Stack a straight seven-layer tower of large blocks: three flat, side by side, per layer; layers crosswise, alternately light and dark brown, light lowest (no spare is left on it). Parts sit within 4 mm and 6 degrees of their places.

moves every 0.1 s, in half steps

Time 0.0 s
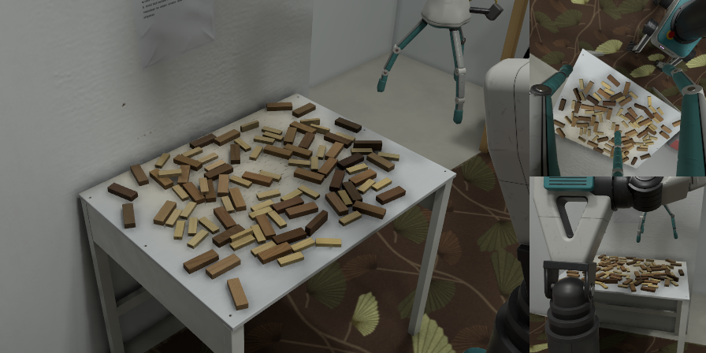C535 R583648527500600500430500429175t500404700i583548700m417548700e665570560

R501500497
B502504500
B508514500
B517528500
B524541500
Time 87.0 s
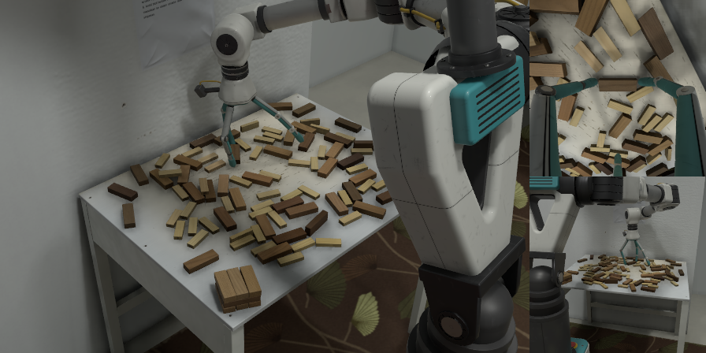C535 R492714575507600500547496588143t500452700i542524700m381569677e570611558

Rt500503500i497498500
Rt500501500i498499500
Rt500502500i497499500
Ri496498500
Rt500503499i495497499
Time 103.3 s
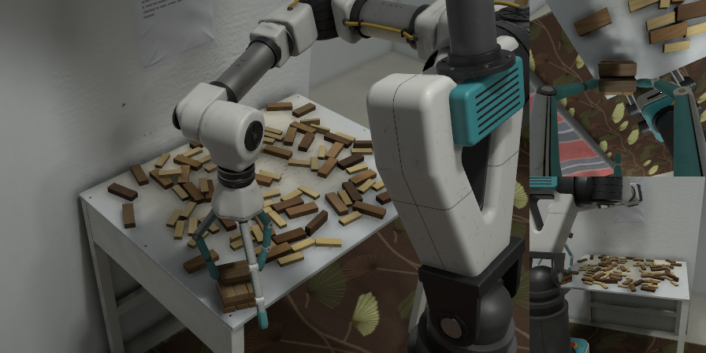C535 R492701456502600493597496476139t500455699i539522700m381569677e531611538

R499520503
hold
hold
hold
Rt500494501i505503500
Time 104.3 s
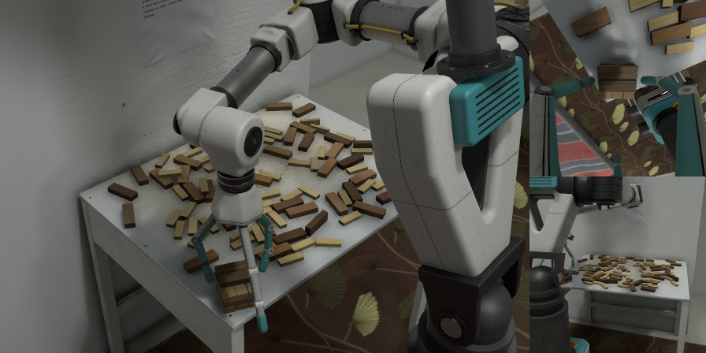C535 R492704457502600493597496476149t500447700i546526700m381569677e531612538

hold
Rt500501500
Rt500501500
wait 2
R509462516502492499500
R521426539502480499500
R544408581501460502500
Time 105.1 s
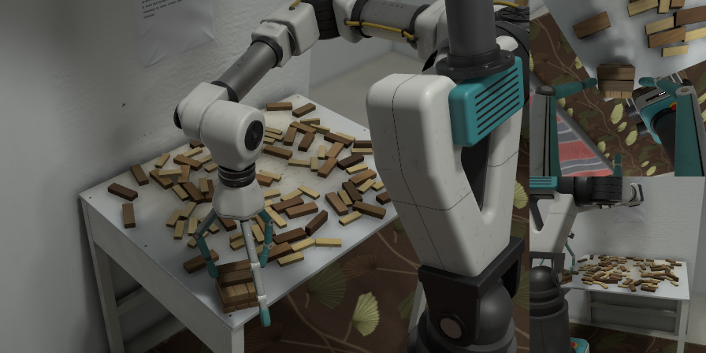C535 R493700459502600493598496479146t500451700i544525700m381569677e533609540

R565420617500442500500
R579450648500428500500e656450591
R586474665500420500500e677462584
R588492673502416499500e686472572
R590498676502414499500e691480556
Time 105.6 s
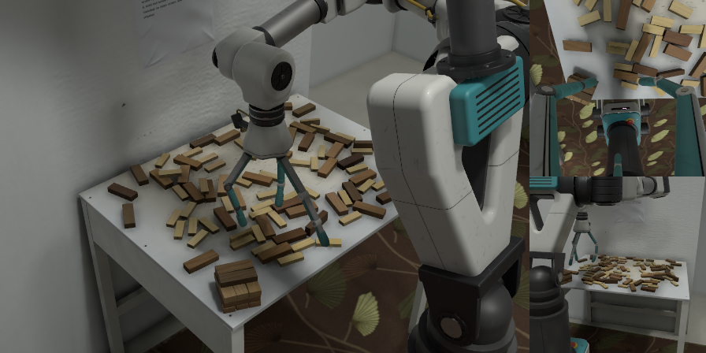C535 R507689487504600495597497524146t500451700i544525700m381569677e561600557

R588500677501414497500e692484540
R587500678501414497500e688486524
R585500679502414499500e679488508
R585502679502414499500e668492496
R583504680502414499500e652498487
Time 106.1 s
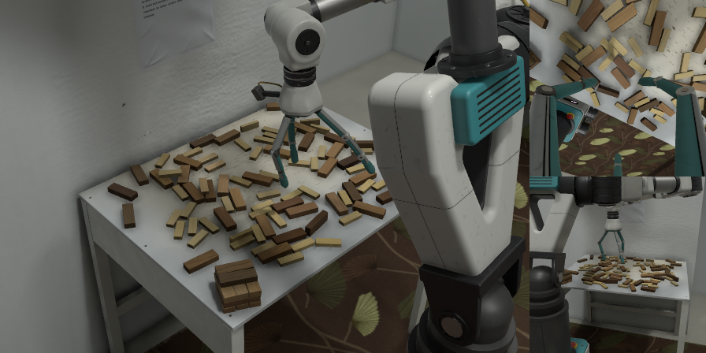C535 R524689523506600498568497573146t500451700i544525700m381569677e598597562

R581508681502414499500e639502480
R580522682502412499500e615508477
R577536681502412499500e599512477
R575550682502412499500e577514479
R574558680502414499500e559518482
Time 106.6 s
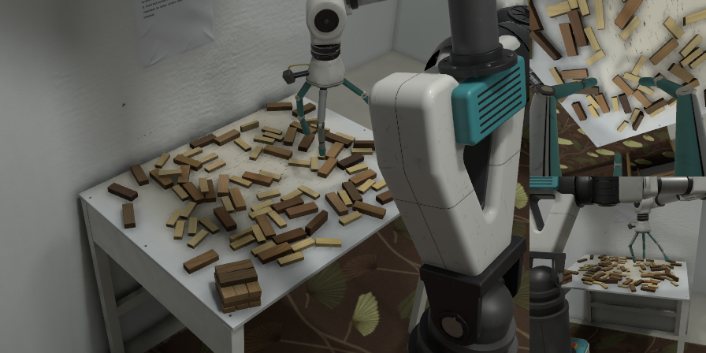C535 R539694560506600502516497599146t500451700i544525700m381569677e621598558

R571560675503416501500e538518486
R567558664503420501500
R556548633503434501500
R540538596503452501500
R523522556503470501500
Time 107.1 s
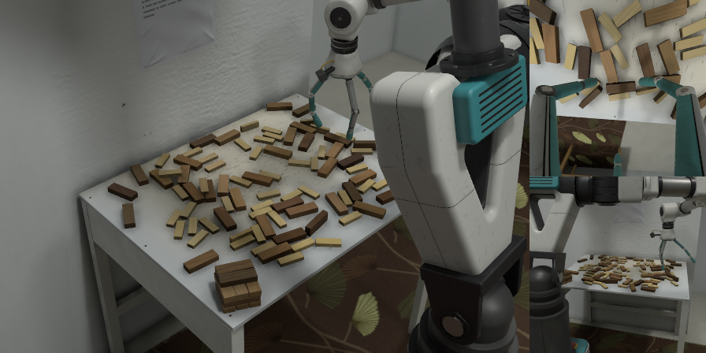C535 R551704590504600504467498594146t500451700i544525700m381569677e626601556

hold
hold
R500500500
R499500498502500499500
hold
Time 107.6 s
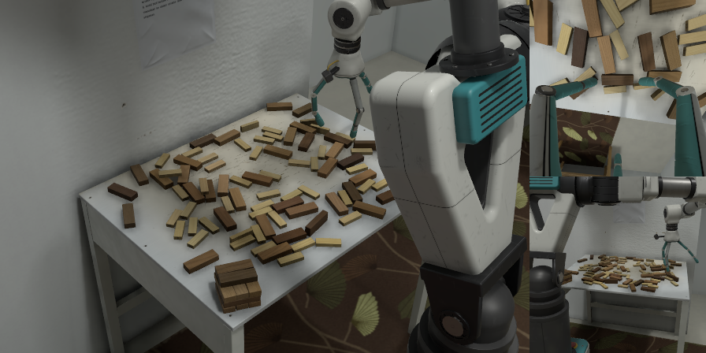C535 R552706594504600505461496592146t500451700i544525700m381569677e627601556

hold
hold
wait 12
R499510498
R499520498
R499536498
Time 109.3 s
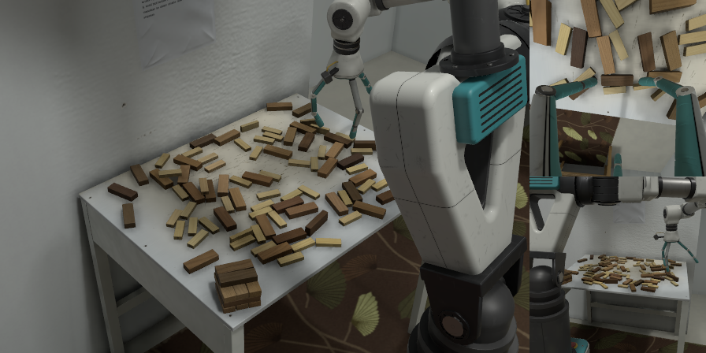C535 R552707594504600506461496592146t500451700i544525700m381569677e626602556

R499542498
R501540497
R499532498
hold
R501510497
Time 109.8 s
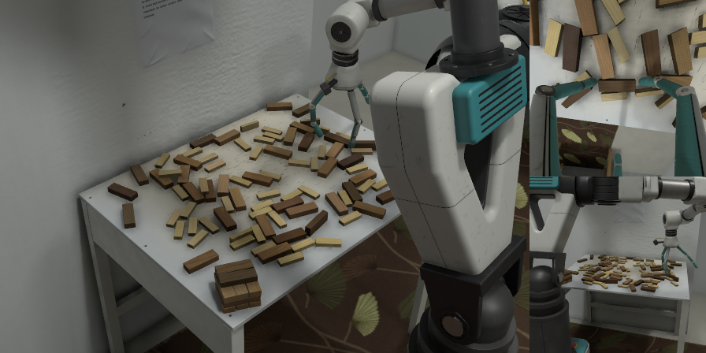C535 R552714594504600505461497592146t500451700i544525700m381569677e624604557

hold
hold
hold
Rt500505500i495497500
hold
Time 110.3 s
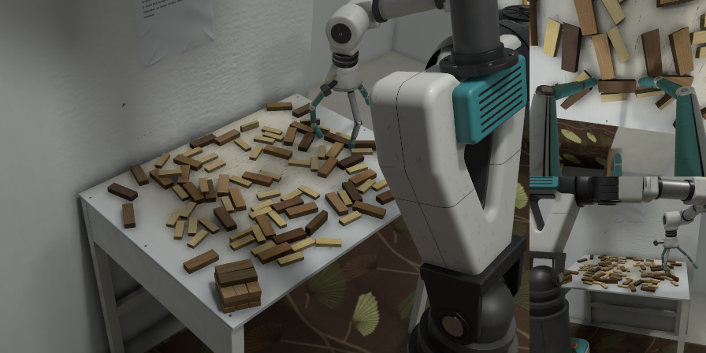C535 R552714594504600506461496592144t500452700i542525700m381569677e624604557

hold
Ri498499499
Ri498498499
Rt500502499i497497498
Ri497496499
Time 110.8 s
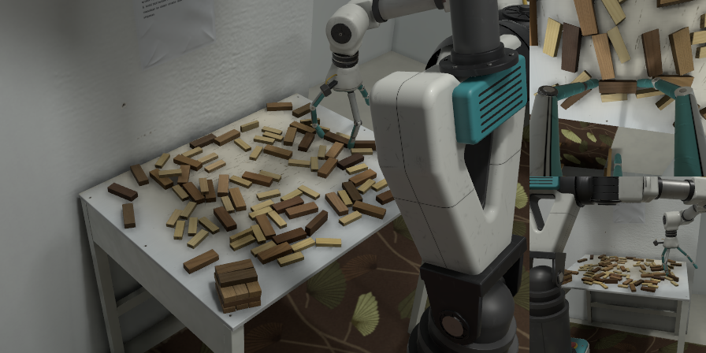C535 R552714594504600506461496592139t500455700i539523699m381569677e624604556

Rt500503499
Ri498496500
Rt500504500
hold
hold
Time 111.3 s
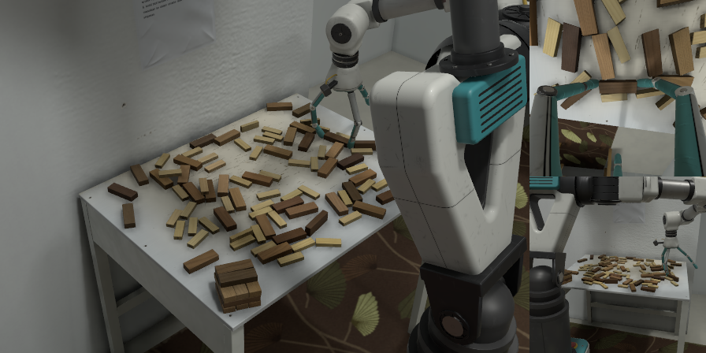C535 R552714594504600506461496592139t500456699i539523699m381569677e624604556

R497460495500502500500
R495424487500506500500
R485404460500518500500
R475416425500532500500e508472498
R459448381499552498500
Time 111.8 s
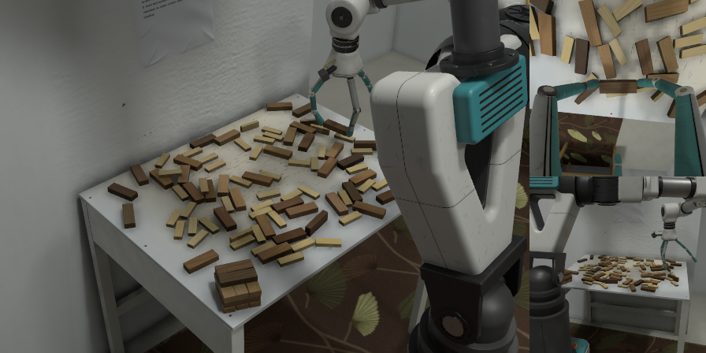C535 R550702589504600505468496595139t500456699i539523699m381569677e627601556

R446472349499566498500
R440490328499576498500
R435496319500580500500
R432500314500582500500e430502522
R431500312500582500500e413504524
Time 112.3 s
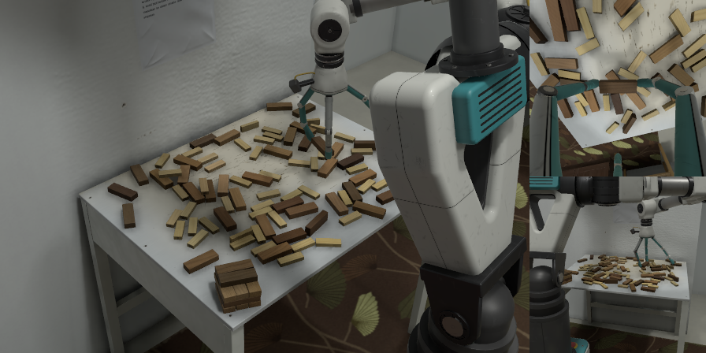C535 R539699557506600503516496599139t500456699i539523699m381569677e619600558

R431500312498582501500e396506522
R429500313498584501500e383512519
R427500314498584501500e369516514
R425500313498584501500e353522506
R425502313498584501500e342526497
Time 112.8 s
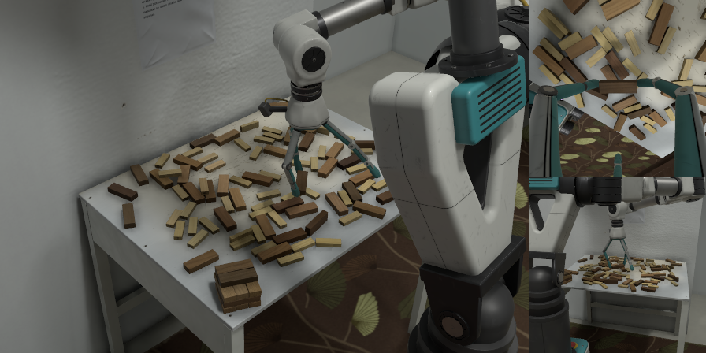C535 R525699521507600499566496575139t500456699i539523699m381569677e595601562

R423502314498584501500e333532485
R421502315498582501500e327536470
R419500316498582501500e324538456
R419500316500582500500e325540440
R418500317500584500500e328542424
